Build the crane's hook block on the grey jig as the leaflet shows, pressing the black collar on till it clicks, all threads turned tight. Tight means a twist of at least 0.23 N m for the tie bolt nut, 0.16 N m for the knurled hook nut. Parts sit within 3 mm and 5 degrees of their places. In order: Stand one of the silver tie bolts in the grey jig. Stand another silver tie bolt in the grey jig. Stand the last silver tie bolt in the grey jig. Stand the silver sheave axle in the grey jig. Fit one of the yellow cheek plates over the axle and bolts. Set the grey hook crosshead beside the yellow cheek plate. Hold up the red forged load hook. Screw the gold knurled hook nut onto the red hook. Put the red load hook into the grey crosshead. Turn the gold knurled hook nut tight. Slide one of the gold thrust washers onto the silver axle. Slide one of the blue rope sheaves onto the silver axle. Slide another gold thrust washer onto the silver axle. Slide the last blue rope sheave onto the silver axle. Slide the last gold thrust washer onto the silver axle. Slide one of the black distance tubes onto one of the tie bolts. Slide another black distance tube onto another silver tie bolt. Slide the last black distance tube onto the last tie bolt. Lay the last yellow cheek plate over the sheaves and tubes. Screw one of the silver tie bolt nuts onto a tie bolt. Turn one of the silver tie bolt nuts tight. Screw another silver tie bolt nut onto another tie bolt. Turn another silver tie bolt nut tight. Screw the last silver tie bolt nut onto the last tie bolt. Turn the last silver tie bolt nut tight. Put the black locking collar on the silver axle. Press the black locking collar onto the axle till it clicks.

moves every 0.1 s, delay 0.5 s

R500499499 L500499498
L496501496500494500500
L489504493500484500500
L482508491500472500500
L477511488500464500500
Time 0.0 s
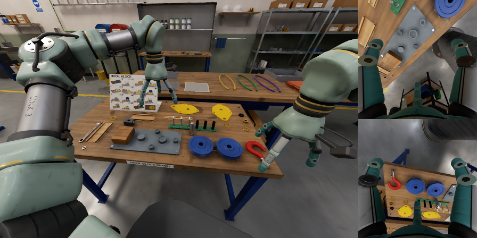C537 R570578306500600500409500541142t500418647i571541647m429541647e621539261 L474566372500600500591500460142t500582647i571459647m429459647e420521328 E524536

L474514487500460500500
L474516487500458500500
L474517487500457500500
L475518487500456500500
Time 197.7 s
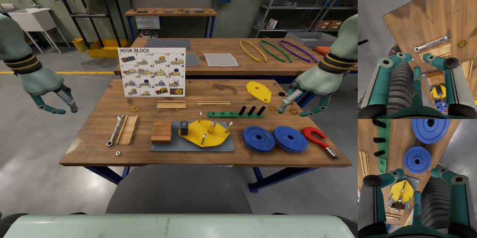C550 R600582326500600500480500402064t500460646i535520647m465520646e635540267 L396582326500600500483500598028t500522646i519489647m481489646e361535265 E500550

B500457499
B500451499
B500446500
B500442500
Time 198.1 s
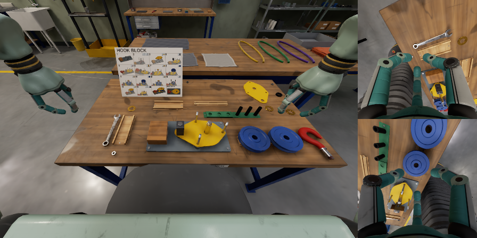C550 R601582326500600500480500402064t500460646i535520647m465520646e635540267 L396582326501600500483500598028t500522646i519489647m481489646e361535265 E500550

B500438500
B500434499
B500430500
B500427500
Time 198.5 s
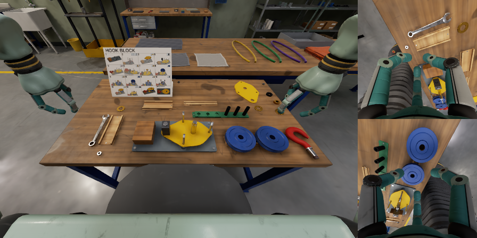C550 R600582326500600500480500402064t500460646i535520647m465520646e633540267 L396582326501600500483500598028t500522646i519489647m481489646e359535265 E500550

B500425500
B500424499
B500423499
B500423499
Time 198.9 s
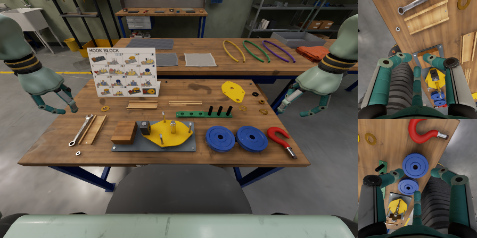C550 R600582326500600500481500402064t500460646i535520647m465520646e632540267 L396582326500600500483500598028t500522646i519489647m481489646e358535265 E500550

B500424500
B500425500
B500427500
B500429499
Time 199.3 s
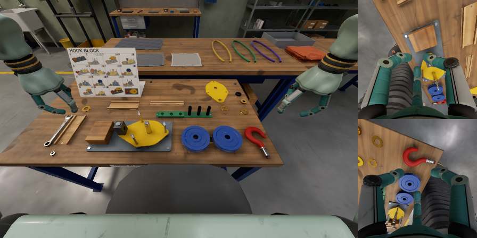C550 R600582326500600500481500402064t500460646i535520647m465520646e631539267 L396582326500600500483500598028t500522646i519489647m481489646e357535265 E500550

B500433499
B500436500
B500440500
B500445500
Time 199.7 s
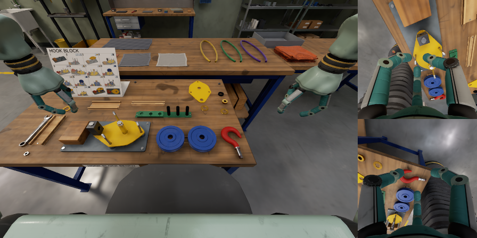C550 R600582326500600500481500402064t500460646i535520647m465520646e631540267 L396582326500600500483500598028t500522646i519489647m481489646e357535265 E500550

B500451499
B500456500
B500462500
B500468500
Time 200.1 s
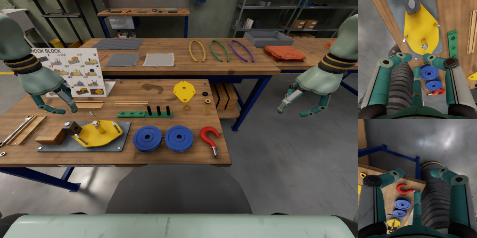C550 R600582326500600500481500402064t500460646i535520647m465520646e632540267 L395582326500600500483500598028t500522646i519489647m481489646e357535265 E500550

B500475500
B500482500
B500489500
hold
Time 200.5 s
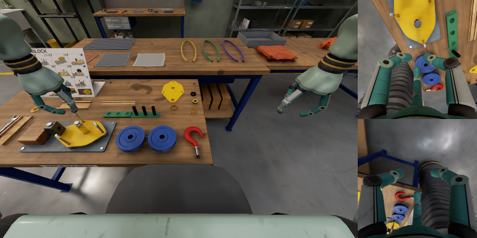C550 R600582326500600500481500402064t500460646i535520647m465520646e632539267 L395582326500600500483500598028t500522646i519489647m481489646e358535265 E500550

hold
hold
hold
hold
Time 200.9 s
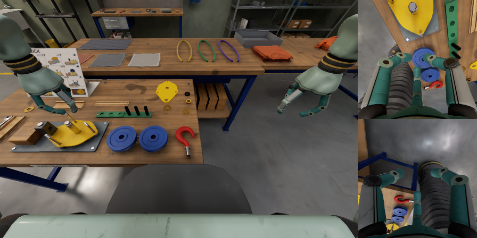C550 R599582326500600500481500402064t500460646i535520647m465520646e634539268 L395582325500600500483500598028t500522646i519489647m481489646e359535265 E500550

hold
L514502499500505500500t500505500i505498500m495498500
L527506500500510500500t500513500i512493500m488493500
L544512501500517500500t500521500i518490500m481489500
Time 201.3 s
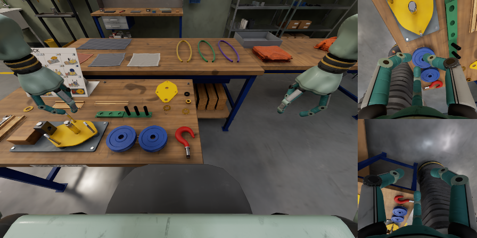C550 R600582326500600500481500402064t500460646i535520647m465520646e636539267 L396582326500600500482500598028t500522646i519489647m481489646e361535265 E500550

L556516502500521500500t500525500i522487500m477487500
L564520502500525500500t500526500i524486500m476486500
L568522502500526500500t500524500i522487500m478487500
L569524502500527499500i515491499
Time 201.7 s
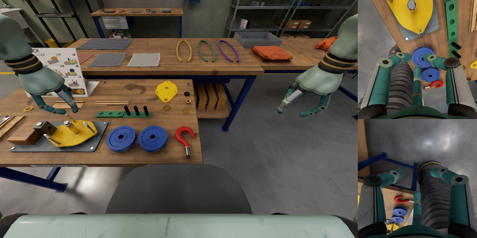C550 R600582326500600500481500402064t500460646i535520647m465520646e635540267 L397583326500600500484500599033t500525646i521488647m479488646e361535265 E500550

L569525502500527499500
L568526502500527499500
L568526502501527499500
L567527502501527499500e546505547
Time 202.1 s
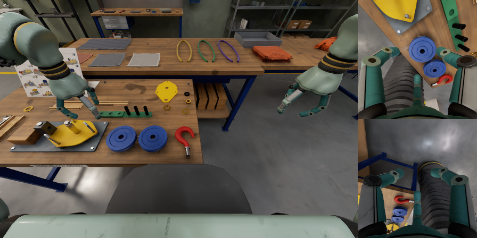C550 R600582326500600500481500402064t500460646i535520647m465520646e635540267 L414588327500600500507501600093t500556647i547473648m453473647e365534274 E500550

L567528502501527499500e548507545
L567528502500527500500
L567529502500527500500
L566528502500527500500
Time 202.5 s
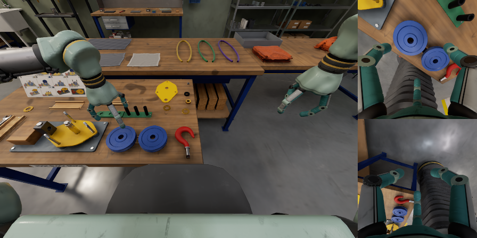C550 R600582326500600500481500402064t500460646i535520647m465520646e635540267 L436596328499600499536501593117t500567647i558467647m443466647e375535288 E500550

L565528502500527499500
L563528502500526499500
L561527502500525499500
L557525501501523499500
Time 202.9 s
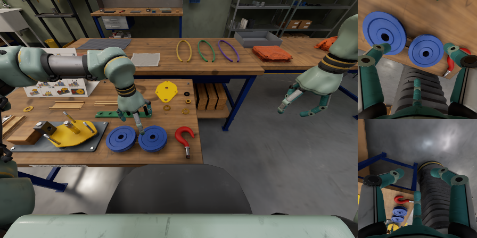C550 R600582326500600500481500402064t500460646i535520647m465520646e635539267 L457605329499600500562501579118t500567647i558466646m442466647e389536303 E500550

L554523501501522499500
L550521501501520499500
L545519501500519499500
L539516501500516500500
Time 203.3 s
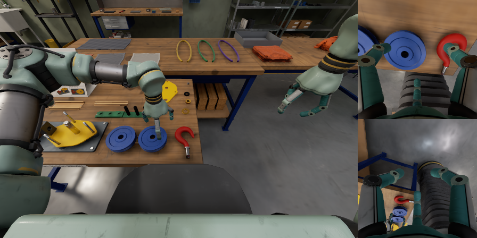C550 R600582326500600500481500402064t500460646i535520647m465520646e635539267 L477614330499600499582501558118t500567647i558466646m442466647e408541315 E500550

L533513500500514500500
L522507500
L511503499501505499500
L503500499
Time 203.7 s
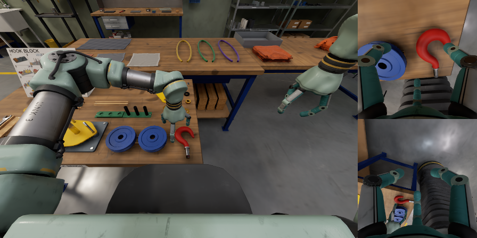C550 R600582326500600500481500402064t500460646i535520647m465520646e635539267 L494622331499600500593500537118t500567647i558466646m442466647e425546321 E500550

hold
hold
hold
hold
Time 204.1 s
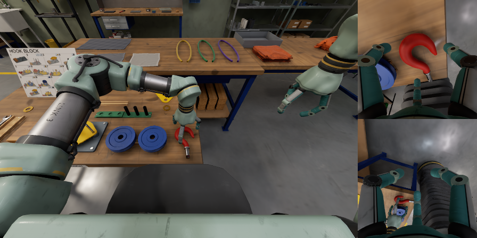C550 R600582326500600500481500402064t500460646i535520647m465520646e634539267 L504626332499600500597501523118t500567647i558466646m442466647e437549323 E500550

hold
L497499499
hold
hold
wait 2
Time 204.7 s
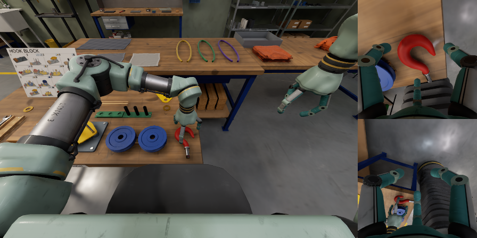C550 R600582326500600500481500402064t500460646i535520647m465520646e635539267 L505626332500600500597500522118t500567647i558466646m442466647e437549323 E500550

L498506498500498500500
L496513498500497500500
L496521498
L497524499500498500500
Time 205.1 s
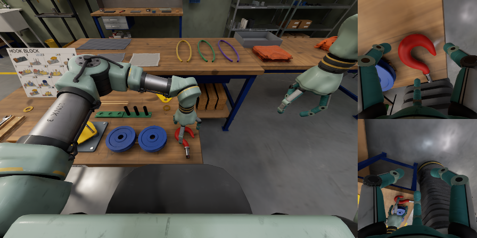C550 R600582326500600500481500402064t500460646i535520647m465520646e635539267 L504626332500600501597500522118t500567647i558466646m442466647e437549323 E500550

L498523499
L499519498
hold
L499505498
hold
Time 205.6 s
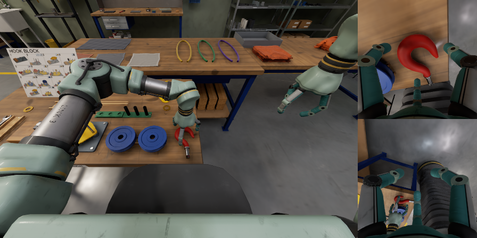C550 R600582326500600500481500402064t500460646i535520647m465520646e635539267 L504631332500600500597500525118t500567647i558466646m442466647e436551323 E500550

Lt500494500i496502500m503502500
Lt500493500i495503500
Lm504502500
Lt500498500i495503500m504502500
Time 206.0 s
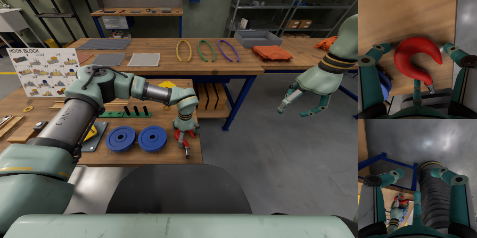C550 R600582326500600500481500402064t500460646i535520647m465520646e635539267 L504637331500600500597500525118t500567647i558466646m442466647e437556323 E500550

Li495503500m504503500
Lt500499500i495503500m504503500
Lt500498500i495503500m504503500
Lt500497500i500501500m504502500
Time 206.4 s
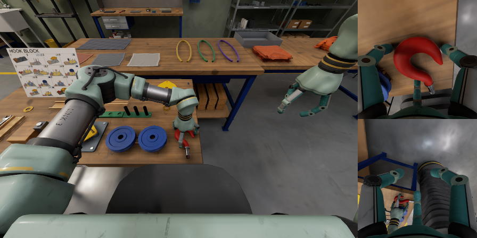C550 R600582326500600500481500402064t500460646i535520647m465520646e635539267 L504637331500600500597500525109t500561647i554468646m445468647e437556323 E500550

Lt500496500m504502500
Lt500493500i489507500m510506500
Lt500474497i464520492m533519493
Lt500457489i447530477m551530478
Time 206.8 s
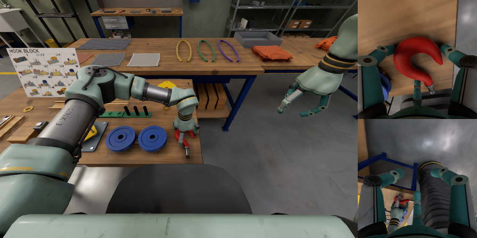C550 R600582326500600500481500402064t500460646i535520647m465520646e635539267 L504637331500600500597500525101t500560647i550471646m449471647e437556323 E500550

Lt500452486i443533471m556533472
hold
hold
hold
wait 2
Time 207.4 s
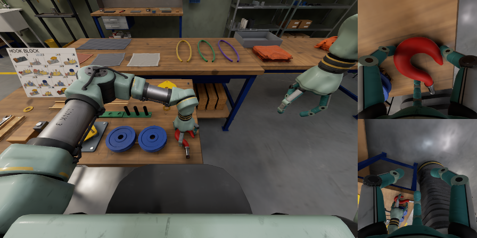C550 R600582326500600500481500402064t500460646i535520647m465520646e635539267 L504637331500600500597500525094t500556646i546473646m453473646e437556323 E500550

L499496499
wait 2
L499493499
L499488499
L499482499
L499475499
L499470499
L500462499
L500453499
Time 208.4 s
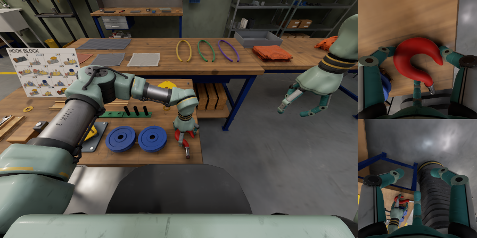C550 R600582326500600500481500402064t500460646i535520647m465520646e635539267 L504637331500600500597500525093t500555646i546472646m453472646e437556323 E500550

L499445498
L499437498
L499432498
L500435498
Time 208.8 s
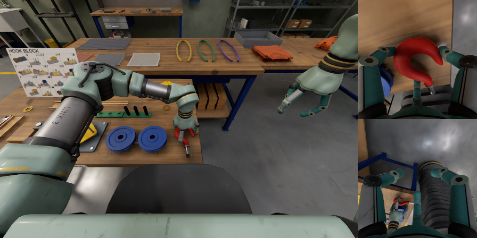C550 R600582326500600500481500402064t500460646i535520647m465520646e635539267 L503632331500600500597500526093t500555646i546472646m453472646e436553323 E500550

L499444498
L499462498
hold
hold
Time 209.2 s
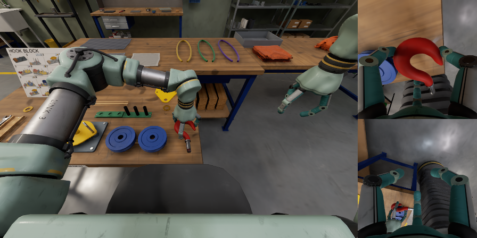C550 R600582326500600500481500402064t500460646i535520647m465520646e635539267 L503618331500600501597500526093t500555646i546472646m453472646e435543322 E500550

hold
hold
hold
hold
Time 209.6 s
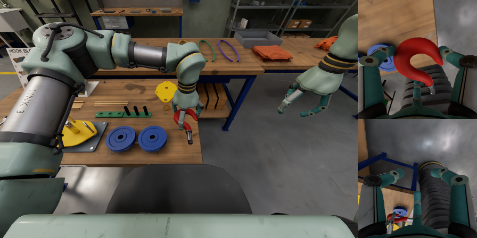C550 R600582326500600500481500402064t500460646i535520647m465520646e635539267 L504601331500600501597500525093t500555646i546472646m453472646e435531319 E500550

hold
L499497498
hold
hold
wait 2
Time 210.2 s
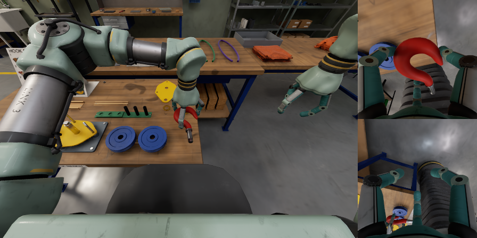C550 R600582326500600500481500402064t500460646i535520647m465520646e635539267 L504599331500600501597500525093t500555646i546472646m453472646e435530319 E500550

B500502500
L499496498499500500500 B501507500
B502515500
B504523500
B505532500
B506539501
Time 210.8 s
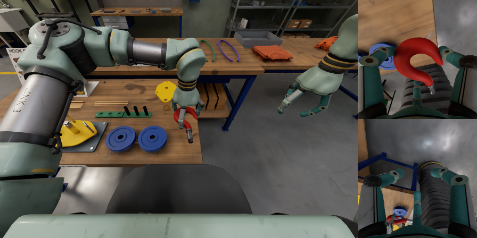C550 R600582326500600500481500402064t500460646i535520647m465520646e635539267 L504599331500600501597500525093t500555646i546472646m453472646e435531319 E500550

Li445534471m555534472 B507547501
B508553501
B509558500
B509563500
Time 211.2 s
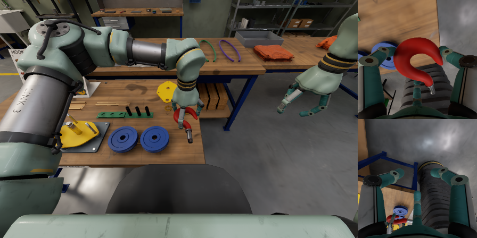C550 R599582326499600500481500402064t500460646i535520647m465520646e633539267 L503599331499600500597501525093t500555646i546472646m453472646e433531319 E500550

B510567500
B511571501
B511574501
B511576501
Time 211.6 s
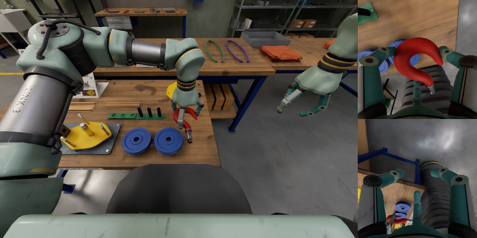C550 R599582326500600500481500402064t500460646i535520647m465520646e634539267 L503600331500600500597500525093t500555646i546472646m453472646e433531319 E500550

B512576500
L499495498 B512576501
B511575501
B511572501
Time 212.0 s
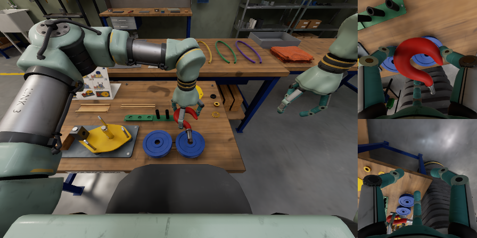C550 R599582326500600500481500402064t500460646i535520647m465520646e634539267 L503600331500600500597500525093t500555646i546472646m453472646e434531319 E500550

B511569500
B510566500
B509562500
B508556501
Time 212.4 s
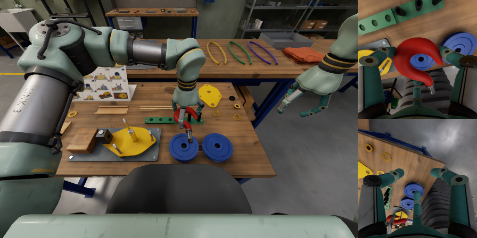C550 R600582326500600500481500402064t500460646i535520647m465520646e635539267 L504600331500600500597500525093t500555646i546472646m453472646e435531319 E500550

B507549501
B506543500
B506536500
B505528500
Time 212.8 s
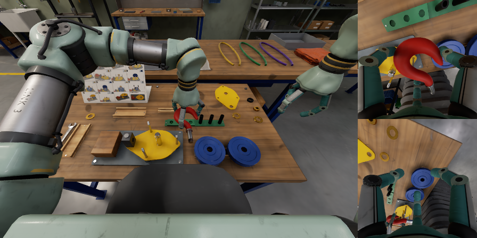C550 R600582326500600500480500402064t500460646i535520647m465520646e635539266 L504599331500600500597500525093t500555646i546472646m453472646e435531319 E500550

B503519500
B502511500
hold
hold
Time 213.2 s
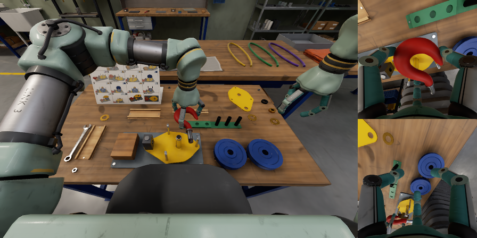C550 R600582326500600500480500402064t500460646i535520647m465520646e636539266 L504599331500600500597500525093t500555646i546472646m453472646e436531319 E500550

hold
hold
hold
hold
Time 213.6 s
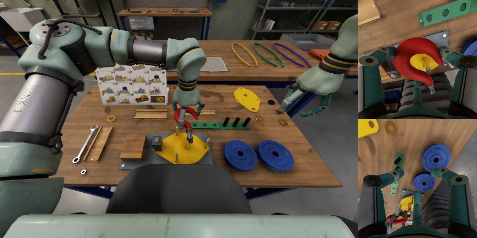C550 R600582326500600500481500402064t500460646i535520647m465520646e636539266 L504600331500600500597500525093t500555646i546472646m453472646e436531319 E500550

hold
hold
hold
hold
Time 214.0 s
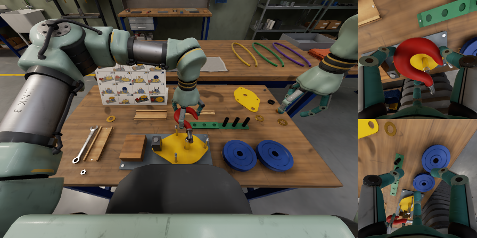C550 R600582326500600500480500402064t500460646i535520647m465520646e634539267 L504599331500600500597500525093t500555646i546472646m453472646e434531319 E500550

hold
Li446535471m554535472
hold
R499499499t500502500i498499500m502499500 L498495498
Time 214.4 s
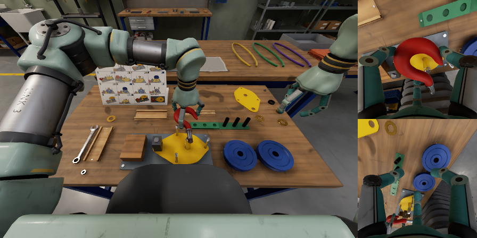C550 R600582326500600500481500402064t500460646i535520647m465520646e635539267 L504599331500600500597500525093t500555646i546472646m453472646e435531319 E500550

R507503506498497497500t500504500i495498500m504498500 L488493499500496500500
R516508515495494493500m504498500 L475489500500491500500
R528516527491489488500t500506499i491495498m509495498 L457485504500485500500
R536523537488486484500t500501500i499499500m501500500 L443481508500480500500
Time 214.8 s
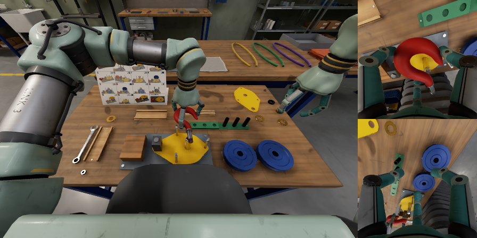C550 R600582326500600500481500402064t500460646i535520647m465520646e635539267 L504599331500600500597500525093t500555646i546472646m453472646e435531319 E500550

R542530543487483480500t500507498i490495497m509495497 L435480512499477500500
R545535545487482478500t500499501i503502501m498502501 L431480515499475500500
R547537545488481477500i503502501 L431481516499475500500
R547539544489481476500m495503502 L431481517500474500500
